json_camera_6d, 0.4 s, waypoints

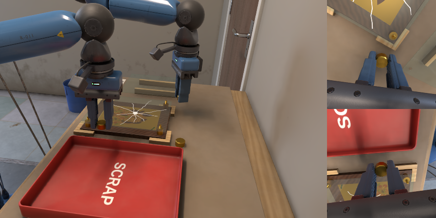R -145 31 611, -5 88 48, -100 -6 -1, 24. L 53 -39 759, -6 88 48, -23 -48 85, 24. Base. Camera 401, 5 -88 -47
{"right": {"position": [-0.145, 0.031, 0.611], "rotation": [-0.018, 0.475, -0.880, -0.998, -0.056, -0.010], "gripper": 0.024}, "left": {"position": [0.053, -0.039, 0.759], "rotation": [-0.972, 0.060, -0.226, -0.227, -0.475, 0.850], "gripper": 0.024}, "base": [0.000, 0.000, 0.000]}

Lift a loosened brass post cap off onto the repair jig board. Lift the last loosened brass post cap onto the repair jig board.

{"right": {"position": [-0.144, 0.065, 0.626], "rotation": [-0.114, 0.467, -0.877, -0.992, -0.101, 0.075], "gripper": 0.015}, "left": {"position": [0.058, -0.007, 0.776], "rotation": [-0.992, -0.103, 0.072, 0.112, -0.469, 0.876], "gripper": 0.015}, "base": [0.000, 0.000, 0.000]}
